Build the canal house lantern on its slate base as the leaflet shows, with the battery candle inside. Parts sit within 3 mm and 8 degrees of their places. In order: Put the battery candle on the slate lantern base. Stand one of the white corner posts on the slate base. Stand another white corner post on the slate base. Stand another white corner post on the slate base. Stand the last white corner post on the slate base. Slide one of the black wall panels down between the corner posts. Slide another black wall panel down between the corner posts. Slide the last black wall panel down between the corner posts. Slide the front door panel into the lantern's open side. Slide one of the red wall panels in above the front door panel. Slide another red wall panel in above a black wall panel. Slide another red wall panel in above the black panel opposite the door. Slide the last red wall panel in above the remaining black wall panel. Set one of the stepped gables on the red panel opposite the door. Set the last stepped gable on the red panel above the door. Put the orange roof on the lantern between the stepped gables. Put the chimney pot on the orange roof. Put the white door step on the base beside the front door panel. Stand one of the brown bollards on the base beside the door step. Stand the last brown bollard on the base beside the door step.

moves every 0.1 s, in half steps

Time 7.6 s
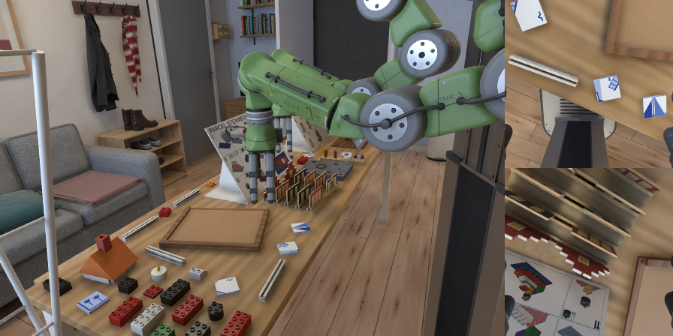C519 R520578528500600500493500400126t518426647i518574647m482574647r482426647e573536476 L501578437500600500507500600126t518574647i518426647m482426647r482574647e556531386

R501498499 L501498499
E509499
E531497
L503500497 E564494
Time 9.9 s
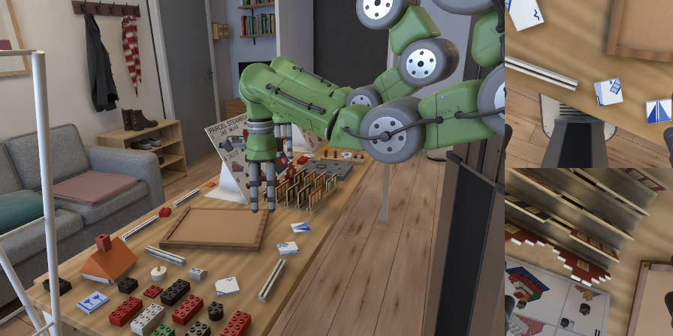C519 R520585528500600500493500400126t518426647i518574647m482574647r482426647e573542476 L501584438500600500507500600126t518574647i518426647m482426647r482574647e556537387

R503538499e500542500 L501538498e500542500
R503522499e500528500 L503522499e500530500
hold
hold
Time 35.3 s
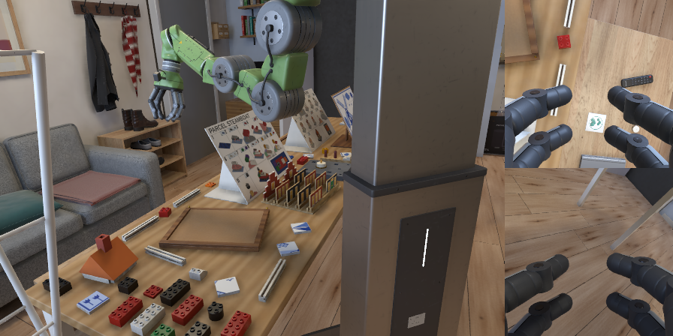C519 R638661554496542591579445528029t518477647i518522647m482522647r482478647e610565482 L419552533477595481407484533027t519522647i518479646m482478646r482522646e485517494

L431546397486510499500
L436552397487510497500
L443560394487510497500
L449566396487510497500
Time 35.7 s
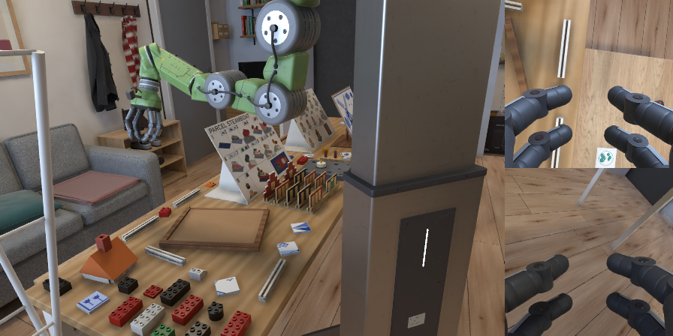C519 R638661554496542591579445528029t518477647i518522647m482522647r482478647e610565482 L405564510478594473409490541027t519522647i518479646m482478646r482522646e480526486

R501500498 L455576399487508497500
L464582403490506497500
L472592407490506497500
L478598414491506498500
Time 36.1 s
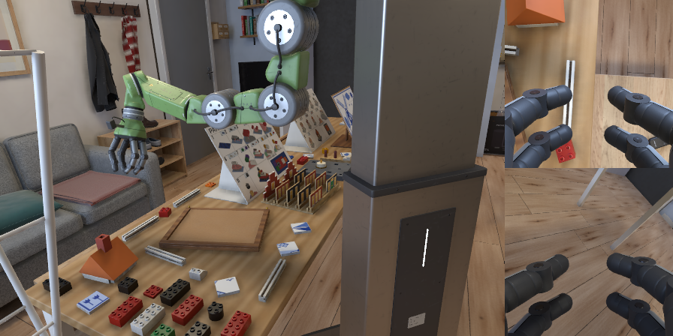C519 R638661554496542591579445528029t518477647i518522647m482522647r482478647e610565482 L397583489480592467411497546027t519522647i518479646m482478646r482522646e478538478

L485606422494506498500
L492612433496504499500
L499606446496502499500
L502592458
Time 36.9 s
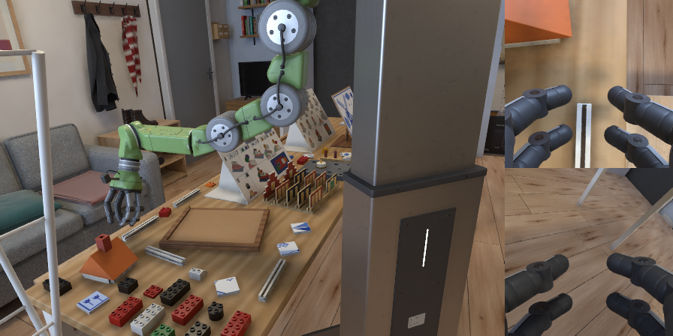C519 R638661554496542591579445528029t518477647i518522647m482522647r482478647e610565482 L395614473481591464412501548027t519522647i518478646m482478646r482522646e480552471

hold
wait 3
L503498500
L504496501
hold
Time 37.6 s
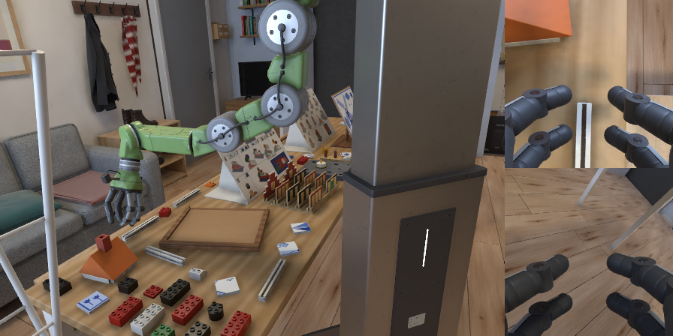C519 R638661554496542591579445528029t518477647i518522647m482522647r482478647e610565482 L395614473481591464412500548027t519522647i518478646m482478646r482522646e480552471

hold
hold
L501510496
L502520491
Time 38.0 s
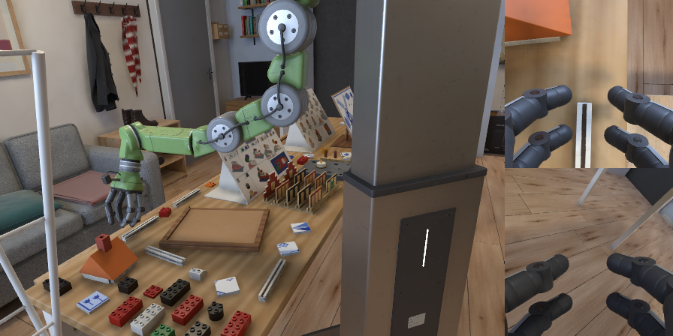C519 R638661554496542591579445528029t518477647i518522647m482522647r482478647e610565482 L395616473481591464412500548027t519522647i518478646m482478646r482522646e480552471

L501526488
L500528487
L500528487
L499524489
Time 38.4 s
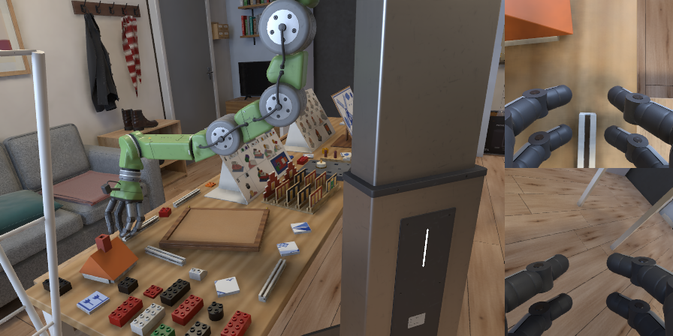C519 R638661554496542591579445528029t518477647i518522647m482522647r482478647e610565482 L395622470481591464412500548027t519522647i518478646m482478646r482522646e480553470

L497518490
L498512493
hold
hold
Lt500497500i500502500m500502500r500498500
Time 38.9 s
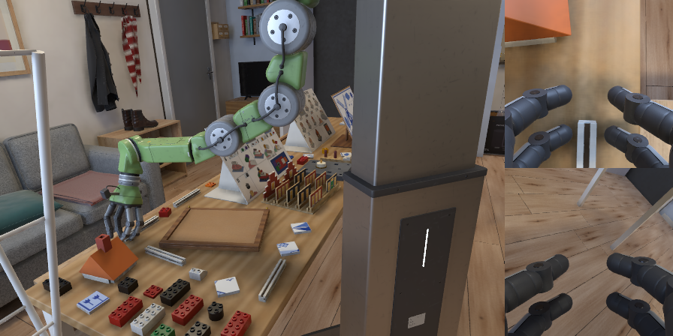C519 R638661554496542591579445528029t518477647i518522647m482522647r482478647e610565482 L394624469481591464412500548027t519522647i518478646m482479646r482522646e479554470

Lt500495500i500504500m500504500r500496500
Lt500495500
Lt500495500i500504500m500504500r500496500
Lt500495500i500504500m500504500r500496500
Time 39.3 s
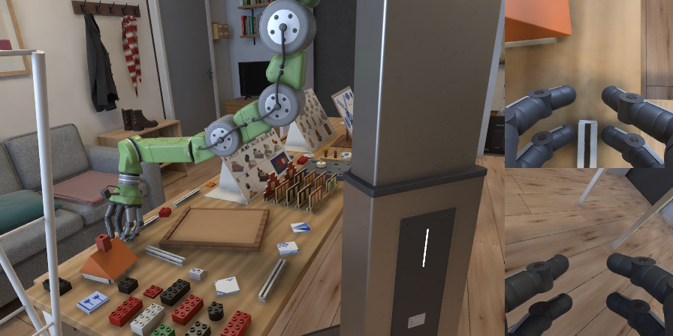C519 R638661554496542591579445528029t518477647i518522647m482522647r482478647e610565482 L394624469481591464412500548018t519517647i518482646m482481646r482518646e479554469

Lt500495500i500504500m500504500r500496500
L501502498t500495500i500504500m500504500r500496500
Lt500495500i500504500m500504500r500496500
Lt500495500i500504500m500504500r500496500
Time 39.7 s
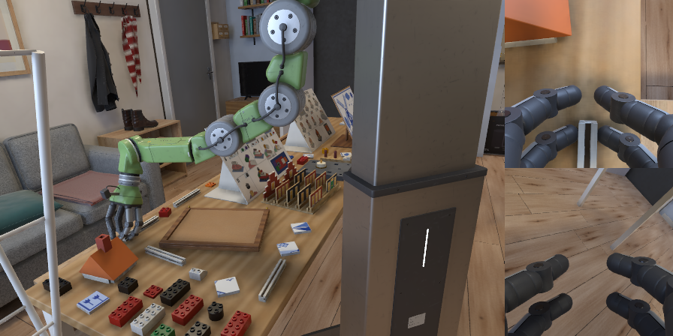C519 R638661554496542591579445528029t518477647i518522647m482522647r482478647e610565482 L394624469481591464412500548008t519511647i518487646m482484646r482515646e479554469

Lt500495500i500504500m500499500r500501500
Lt500495500i500504500m500499500r500501500
Li500504500
Li500505500
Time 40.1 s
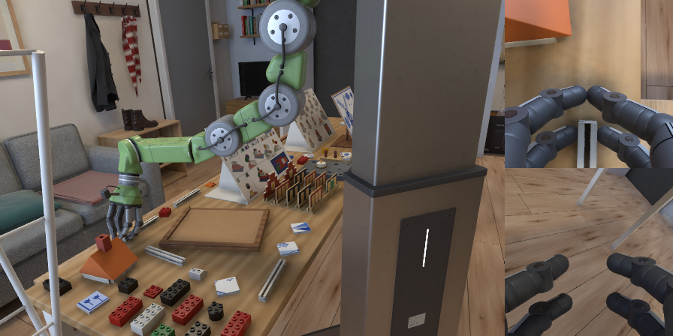C519 R638661554496542591579445528029t518477647i518522647m482522647r482478647e610565482 L394624469481591464412500548000t519505647i518491647m482484646r482514646e479554469

Li500505500
Lt500498499i500502499m500501500r500499500
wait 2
L500494497507500498500
L500484497516500492500
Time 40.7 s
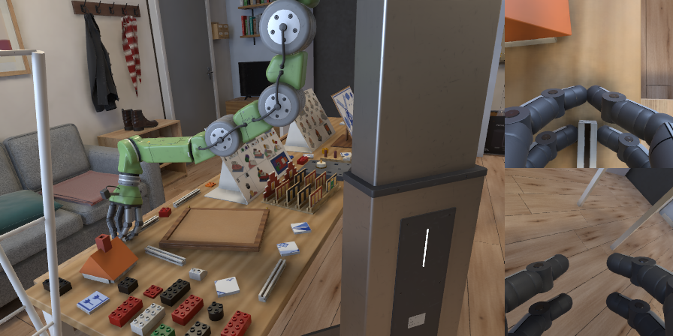C519 R638661554496542591579445528029t518477647i518522647m482522647r482478647e610565482 L394624469482592466412500548000t519505647i518491647m482484646r482515646e479554469

L500468497528500484500
L503456500541500477500
L505448507553500471500
L509446512558500469500
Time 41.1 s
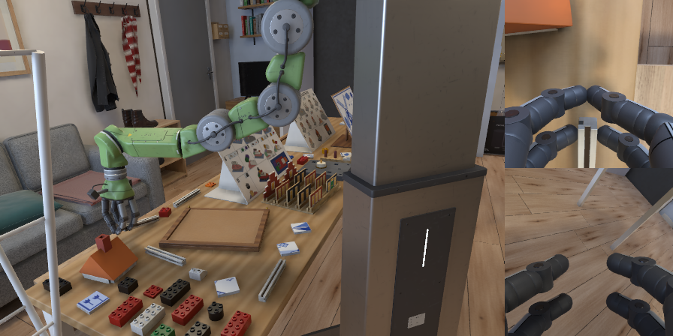C519 R638661554496542591579445528029t518477647i518522647m482522647r482478647e610565482 L395617470497600494412500548000t519505647i518491647m482484646r482515646e473547464

L512450517555500469500
L514458521549500473500
L511470519539500480500
L509480512524500486500
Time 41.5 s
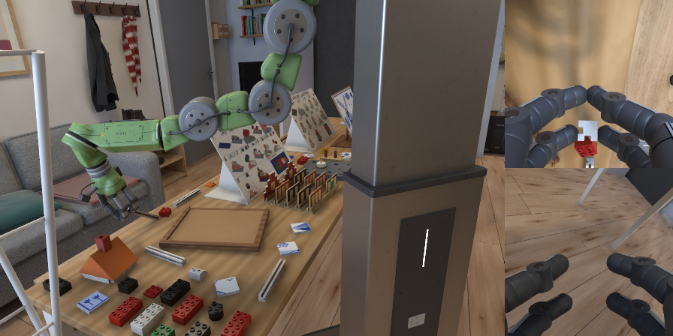C519 R637661554496542591579445528029t518477647i518522647m482522647r482478647e610565482 L398608475515595528412500548000t519505647i518491647m482484646r482515646e465539457

L506490505511500493500
L503496502504500498500
L504498501
hold
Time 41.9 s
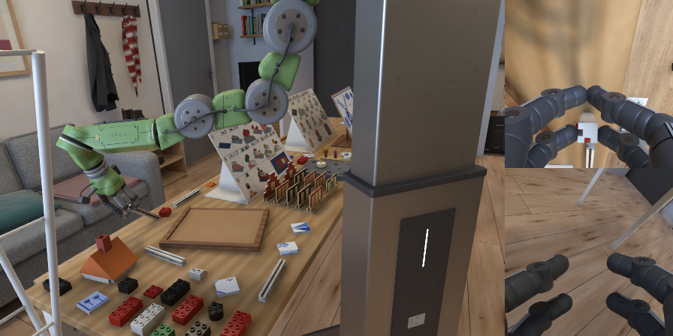C519 R638661554496542591579445528029t518477647i518522647m482522647r482478647e610565482 L398607476518593533412500548000t519505647i518491647m482484646r482515646e463537456

hold
L505490507491500505500t500497499i500504499m500504499r500497499
L510480516481500511500t500496498i500505497m500505498r500496498
L519468530472500516500i500505497r500495498
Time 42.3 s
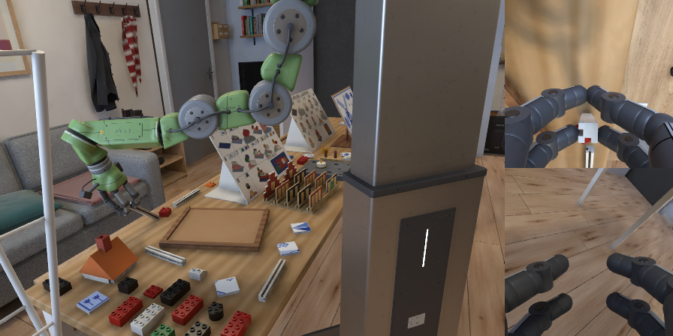C519 R637661554496542591579445528029t518477647i518522647m482522647r482478647e610565482 L399605478515595527412500548000t519504647i518491647m482485646r482514646e467538459

L523460536467500520500i500505498
L511452524475504519500m500504499r500496499
L497446513486510517500
L494434523490518525500
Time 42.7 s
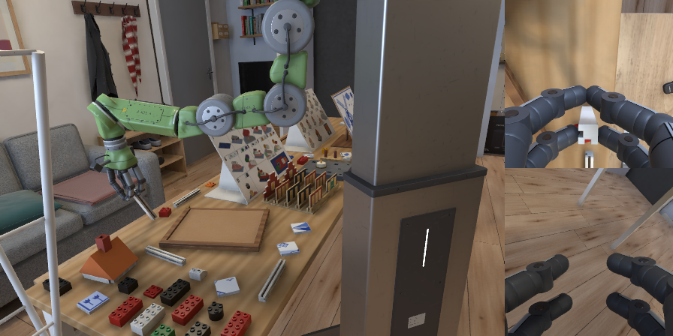C519 R638661554496542591579446528029t518477647i518522647m482522647r482478647e610565482 L401595483501600509414496551000t519504646i518491646m482485646r482514646e476539464

L502422542487524536500
L527408572488522539500
L553404595490516533500
L570406608495508526500t500497499
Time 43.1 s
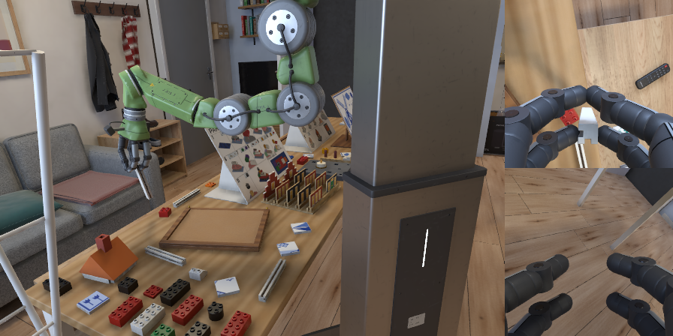C519 R638661554496542591579445528029t518477647i518522647m482522647r482478647e610565482 L405577497476597502426480564000t519504646i518491646m482485646r482514646e488540469

L576414613497502520500
L581422614499498514500i500504498
L585426612501494511500
L588430612504492508500t500497498
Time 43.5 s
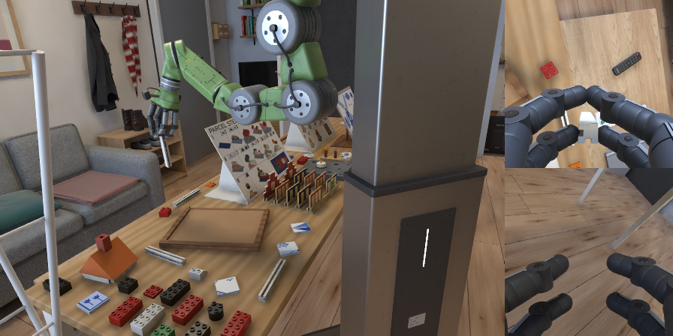C519 R638661554496542591579445528029t518477647i518522647m482522647r482478647e610565482 L421559521462593500429471564000t519504646i518491646m482485646r482514646e497535477

L591434614506490505500
L593436614508490503500t500498499
L596436614509488502500t500498499
L596438614512484501500
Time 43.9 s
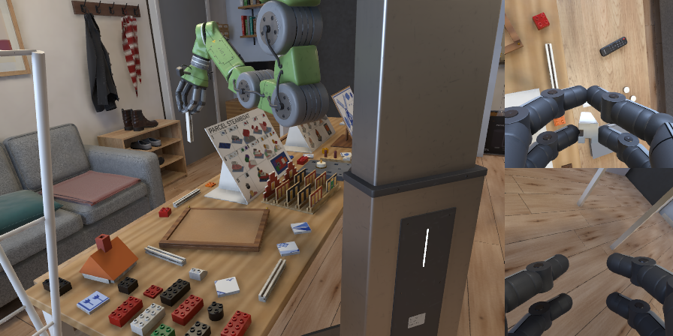C519 R638661554496542591579445528029t518477647i518522647m482522647r482478647e610565482 L441545546458591501425465557000t519504646i518491646m482485646r482514646e502526488

L597442612513482500500
L599446611514482496500
Re502500501 L602448610515478494500e524448580
L606452608517474491500e527446579
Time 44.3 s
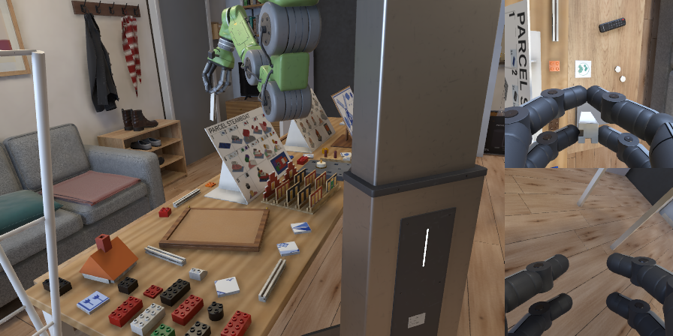C519 R638661554496542591579446528029t518477647i518522647m482522647r482478647e610565482 L462533571459591503418462542000t519504646i518491646m482485646r482514646e507513504

Re506496502 L608456608520470488500e532432573
Re500498500 L613462602524462483500e532432569
L620472597524456476500
L624482585526446464500e526456561
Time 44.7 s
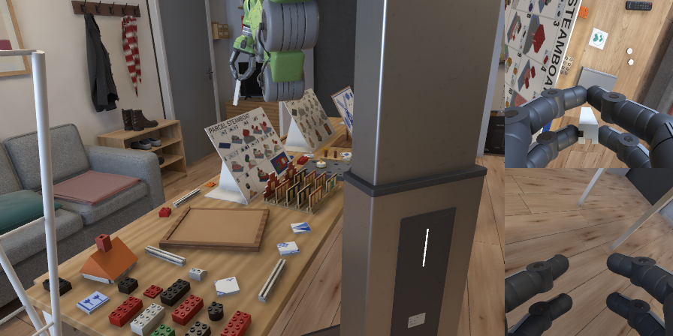C519 R638661554496542591579446528029t518477647i518522647m482522647r482478647e610565483 L487526594469595507406468512000t519504646i518491646m482485646r482514646e514498519

L626494566524438453500e519478548
L619508530519438444500e508498516
L608516496514442437500e497520485
L590524464507452437500e487540459
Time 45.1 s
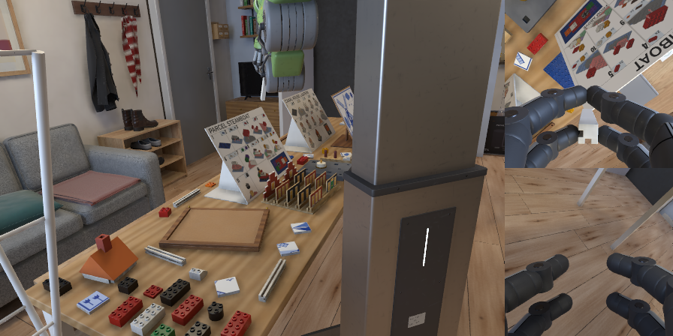C519 R638661554496542591579446528029t518477647i518522647m482522647r482478647e610565482 L514527602501599513406506467000t519504646i518491646m482485646r482514646e517496523

L575524440501462437500e482550442
Re498502499 L565526424497472439500e483562428
L563530417495480445500
L556532419495486455500
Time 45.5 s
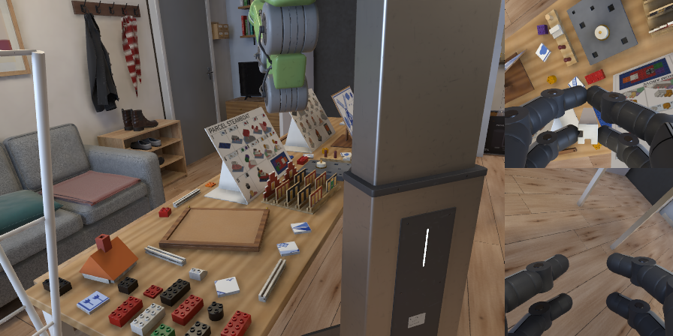C519 R638661554496542591579446528029t518477647i518522647m482522647r482478647e610565482 L531532588538591517426541447000t519504646i518491646m482485646r482514646e515508508

L555538424493488464500
L563558423489488471500
L574578418487486477500
L582598422485484490500
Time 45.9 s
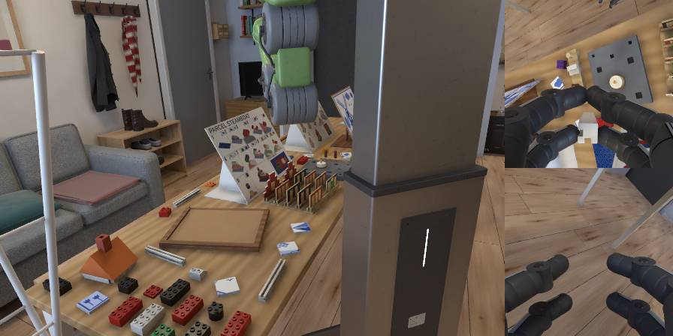C519 R638661554496542591579446528029t518477647i518522647m482522647r482478647e610565482 L546543572555582517442552437000t519504646i518491646m482485646r482514646e517526492

L586612433483482502500
L588624450482480514500
L584628467481478524500i500503499
L575618482485480529500
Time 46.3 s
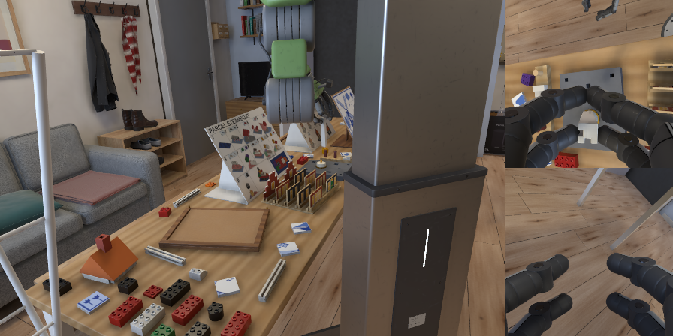C519 R638661554496542591579446528029t518477647i518522647m482522647r482478647e610565482 L564569561544589513448537423000t519504646i518491646m482485646r482514646e524539481

L560600491489482527500
L538572497495488519500
L517548498497494510500
L504524498
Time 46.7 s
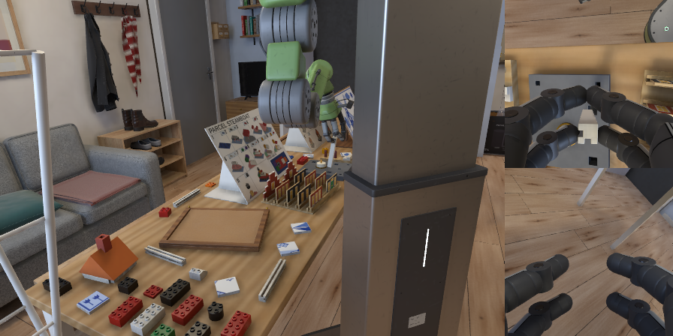C519 R638661554496542591579446528029t518477647i518522647m482522647r482478647e610565482 L573587560529595511450525417000t519504646i518491646m482485646r482514646e529543482

hold
hold
hold
hold
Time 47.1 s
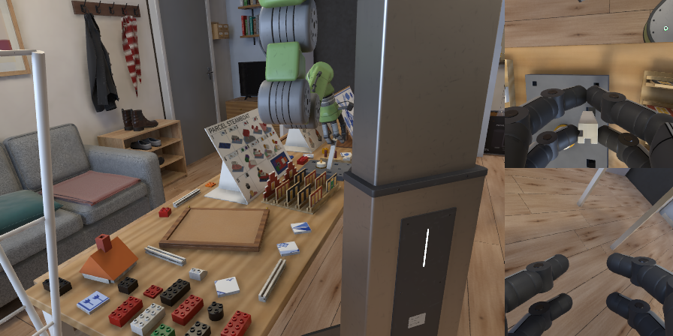C519 R638661554496542591579446528029t518477647i518522647m482522647r482478647e610565482 L573588560529595511451525417000t519504646i518491646m482485646r482514646e529544482

hold
L497498498
hold
Le502546507
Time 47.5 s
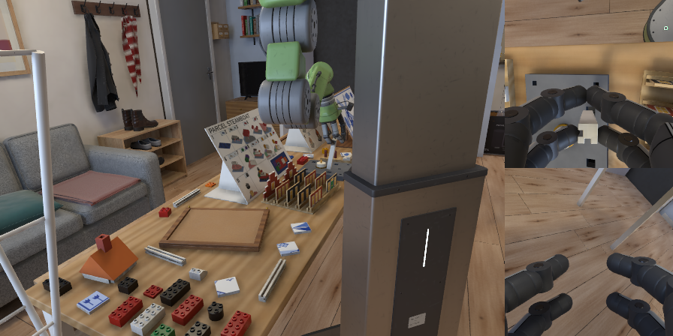C519 R638661554496542591579446528029t518477647i518522647m482522647r482478647e610565482 L573587560529595511451525417000t519504646i518491646m482485646r482514646e529544482

hold
hold
L503508500505498504500
L504514501505498507500
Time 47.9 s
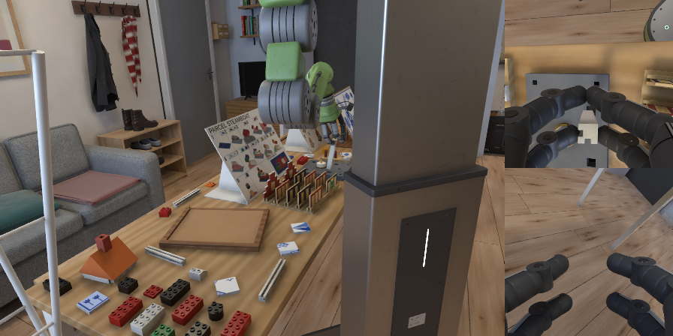C519 R638661554496542591579446528029t518477647i518522647m482522647r482478647e610565482 L573588560528595512451525417000t519504646i518491646m482485646r482514646e529544482

L503514500503498505500
L501510498
L502510494
L502506491
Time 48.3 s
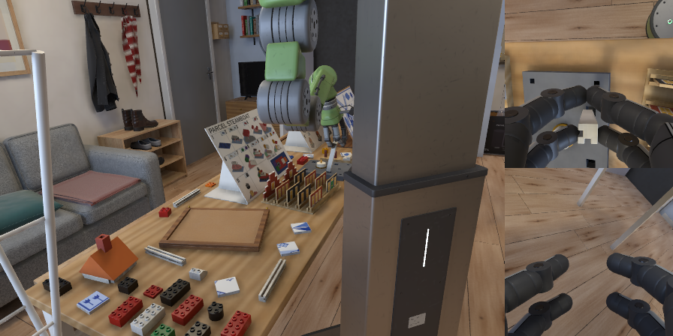C519 R638661554496542591579446528029t518477647i518522647m482522647r482478647e610565482 L574591560526596514451525417000t519504646i518491646m482485646r482514646e530545481

L501504488
L500500490
L499498494497500498500
L499496502492500497500
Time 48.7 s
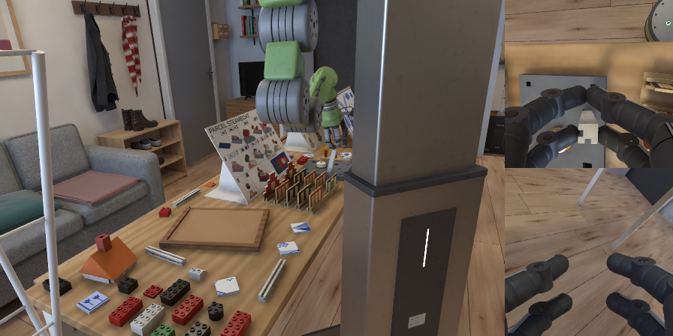C519 R638661554496542591579446528029t518477647i518522647m482522647r482478647e610565482 L574592558527596513451525416000t519504646i518491646m482485646r482514646e529546480

L494496513485500496500
L493494522478500496500
L491494528473500492500
L491494531472500491500
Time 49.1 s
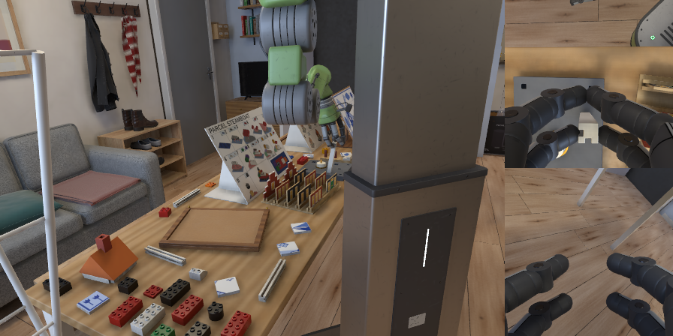C519 R638661554496542591579446528029t518477647i518522647m482522647r482478647e610565482 L573591562531595499452514413000t519504646i518491646m482485646r482514646e531541490

L490496533472500491500
L489498530473500492500
L490500525477500494500
L493502522481500495500
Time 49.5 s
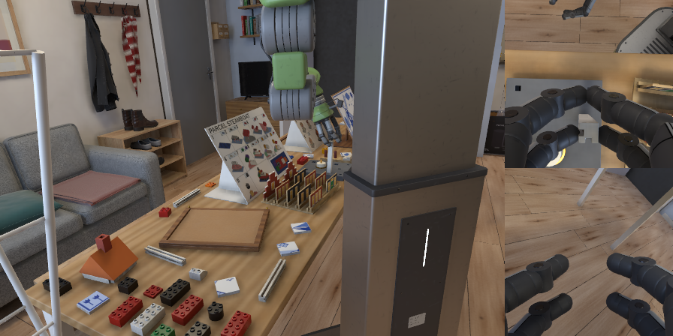C519 R638661554496542591579446528029t518477647i518522647m482522647r482478647e610565482 L571591569536591479452499412000t519504646i518491646m482485646r482514646e531533506

L494506513488500496500
L496508505
L498508499
L500506497500500500500
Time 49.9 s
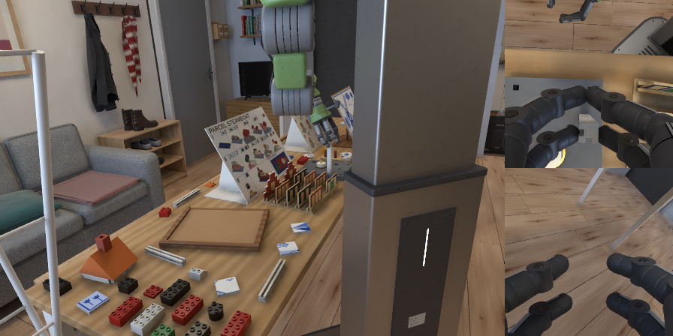C519 R638661554496542591579446528029t518477647i518522647m482522647r482478647e610565482 L570592571538589474452495412000t519504646i518491646m482485646r482514646e531531512

L498504496
hold
hold
hold
L500500497t500500499i500502499m500503499r500497499
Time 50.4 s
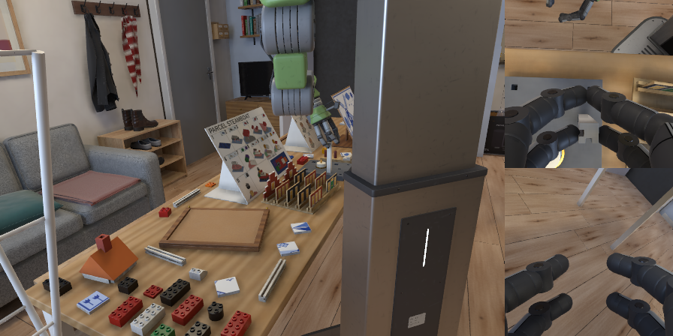C519 R638661554496542591579446528029t518477647i518522647m482522647r482478647e610565482 L570593571538589474452495412000t519504646i518491646m482485646r482514646e531531512

Lt500508500i500495500m500499500r500501500
Lt500516500i500488500m500494500r500506500
Lt500517501i500486501m500493501r500508501
Lr500507500
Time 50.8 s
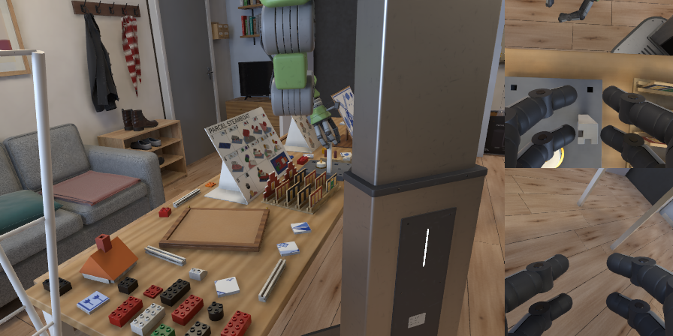C519 R638661554496542591579446528029t518477647i518522647m482522647r482478647e610565482 L570593571538589474452494412023t519520647i518481646m482480647r482520647e531531512

Lm500497500r500504500
Lt500501500i500498500
hold
Lt500499500i500501500
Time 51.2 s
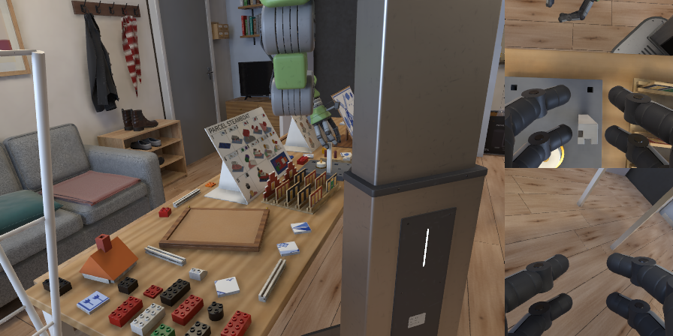C519 R638661554496542591579446528029t518477647i518522647m482522647r482478647e610565482 L570593571538589474452494412029t519523647i518477647m482478646r482522646e531531512

hold
hold
L493486502
L488470506e493492505
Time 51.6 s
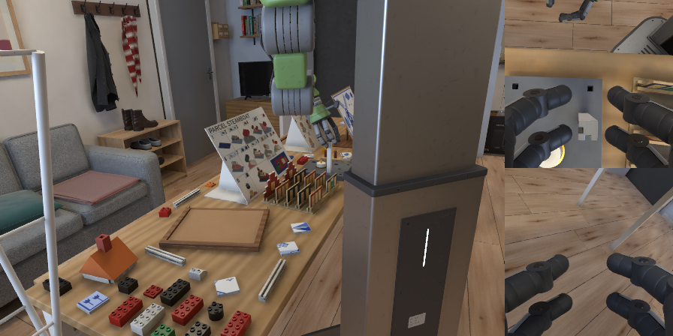C519 R638661554496542591579446528029t518477647i518522647m482522647r482478647e610565482 L570591571538589474452495413027t519522647i518478647m482478646r482522646e531531512

L480456510505502497500e489492501
L467448512512506494500
L446432514531516489500
L423422511550526486500
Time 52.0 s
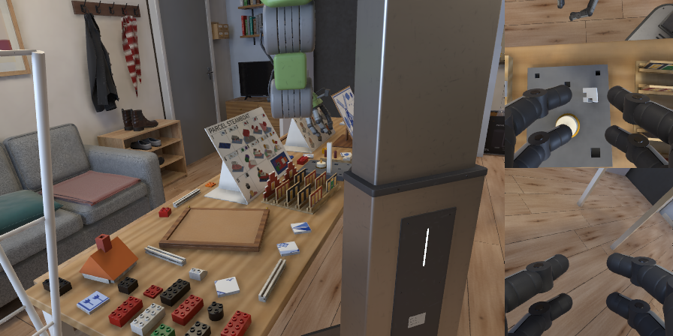C519 R638661554496542591579446528029t518477647i518522647m482522647r482478647e610565482 L561579575542590486445512417027t519522647i518478647m482478646r482522646e527529509

L402420505554530489500
L388422501551530494500
L380430500543528503500
L376440496536526513500
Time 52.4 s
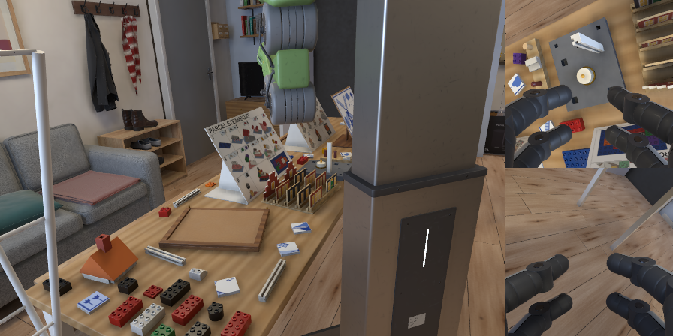C519 R638661554496542591579446528029t518477647i518522647m482522647r482478647e610566482 L537563576543590509430539440027t519522647i518478647m482478646r482522646e517531498

L372448491526522518500e464490487
L370454487522520520500e464488494
L369460486517520524500e464484497
L368466483513520525500e463482502
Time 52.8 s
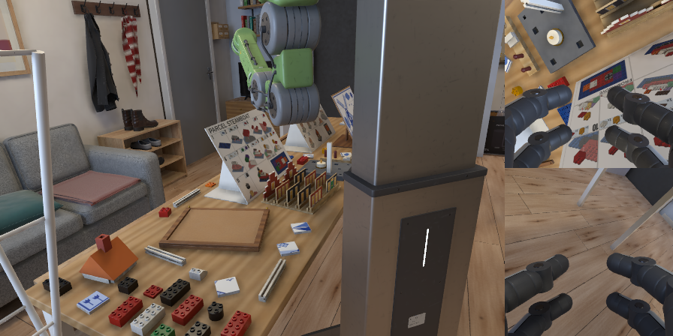C519 R638661554496542591579446528029t518477647i518522647m482522647r482478647e610566482 L509554574531593518417536458027t519522647i518478647m482478646r482522646e510529496

L367472482510518526500
L370478481509518527500
L376486479506520525500
L382492476503520525500e463488502
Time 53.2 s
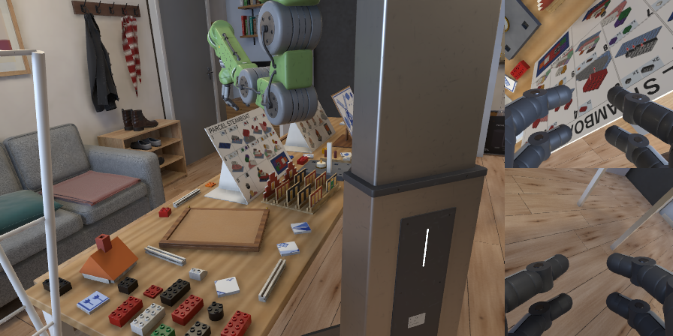C519 R638661554496542591579446528029t518477647i518522647m482522647r482478647e610566482 L481550570517596521406522473027t519522647i518478647m482478646r482522646e502526496

L385502471501520524500e466490498
L389508466498522522500e465494496
L394518460497524520500e468496492
L401524455495526519500e470500489
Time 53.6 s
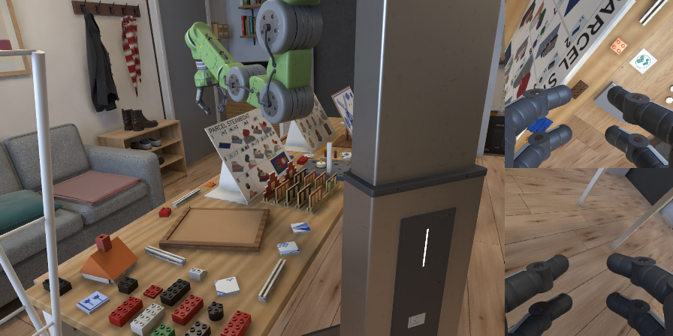C519 R638661554496542591579445528029t518477647i518522647m482522647r482478647e610565482 L457552563506598518401508489027t519522647i518478647m482478646r482522646e494524495

L407534447493528515500e474504485
L415542440490530513500e475508483
L423552437490530510500e476518481
L431560436489530507500e477530484
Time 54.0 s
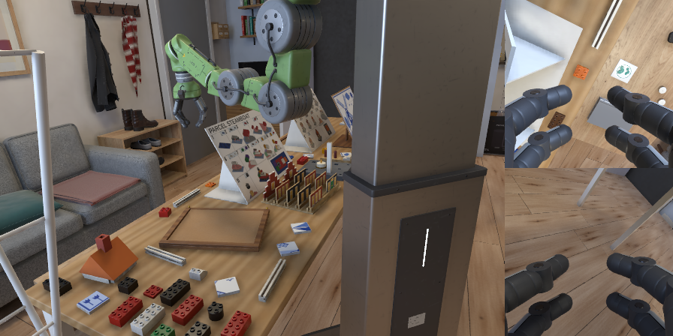C519 R638661554496542591579445528029t518477647i518522647m482522647r482478647e610565482 L439562550502599510401500511027t519522647i518478647m482478646r482522646e488526492

L436570432488530506500
L442580431488530506500
L450596430489530504500
L458606431489528504500
